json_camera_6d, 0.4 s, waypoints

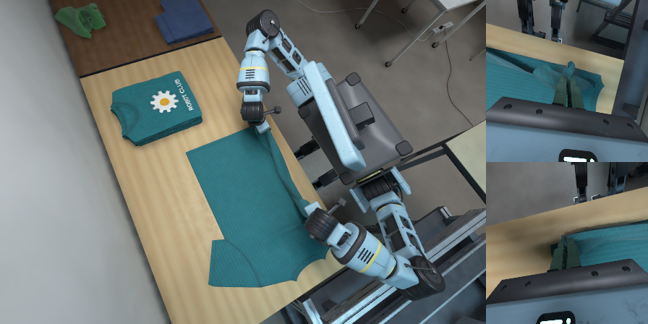R 92 -162 1044, 28 11 95, 46 86 -23, 5. L 275 198 844, 28 12 95, 47 85 -24, 5. Base. Camera 1005, 12 -32 -94
{"right": {"position": [0.092, -0.162, 1.044], "rotation": [0.842, -0.506, -0.187, 0.463, 0.855, -0.232], "gripper": 0.005}, "left": {"position": [0.275, 0.198, 0.844], "rotation": [0.838, -0.515, -0.181, 0.469, 0.849, -0.244], "gripper": 0.005}, "base": [0.000, 0.000, 0.000]}

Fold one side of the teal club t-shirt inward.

{"right": {"position": [0.094, -0.162, 1.043], "rotation": [0.842, -0.507, -0.186, 0.463, 0.855, -0.233], "gripper": 0.007}, "left": {"position": [0.278, 0.197, 0.844], "rotation": [0.838, -0.515, -0.182, 0.469, 0.849, -0.244], "gripper": 0.006}, "base": [0.002, -0.001, -0.002]}
